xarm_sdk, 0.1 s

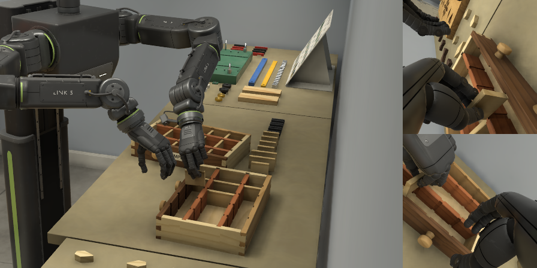R 522 -255 137, 0 1 -100, 96 27 0, 39, tips 13 14 104, 18 65 106, 3 65 105, -10 65 103, -23 67 91. L 562 -134 92, 37 8 -93, -31 95 -4, 3, tips 13 -30 104, 21 -44 106, 5 -46 105, -9 -36 47, -18 -35 43. Base. Camera 1194 -1267 720, -45 81 -38, 87 50 4
right.set_servo_cartesian([522.4, -255.4, 136.6, 179.9, -0.3, 105.8])
right.set_gripper_position(407)
right.move_thumb(12.5, 13.6, 104.3)
right.move_index(17.8, 64.8, 105.6)
right.move_middle(2.9, 65.0, 105.4)
right.move_ring(-10.5, 65.5, 102.6)
right.move_little(-23.0, 67.1, 91.3)
left.set_servo_cartesian([561.7, -134.2, 92.2, -177.3, 21.9, -161.2])
left.set_gripper_position(32)
left.move_thumb(12.9, -29.5, 104.4)
left.move_index(20.9, -44.4, 106.2)
left.move_middle(5.5, -46.0, 105.1)
left.move_ring(-8.7, -36.1, 47.1)
left.move_little(-18.3, -34.9, 42.9)
base.move(0.0, 0.0, 0.0)

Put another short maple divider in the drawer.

right.set_servo_cartesian([522.4, -255.3, 136.7, 179.9, -0.3, 105.8])
right.move_thumb(12.4, 13.8, 104.3)
right.move_index(17.8, 65.1, 105.6)
right.move_middle(2.9, 64.1, 105.4)
right.move_ring(-10.4, 65.5, 102.5)
left.set_servo_cartesian([560.2, -134.6, 89.3, -177.3, 21.4, -161.1])
left.set_gripper_position(0)
left.move_thumb(16.2, -45.4, 98.5)
left.move_index(17.9, -34.8, 102.1)
left.move_middle(4.5, -39.4, 101.6)
left.move_ring(-9.0, -35.6, 46.7)
left.move_little(-17.8, -34.2, 43.5)
base.move(0.0, -0.1, 0.0)
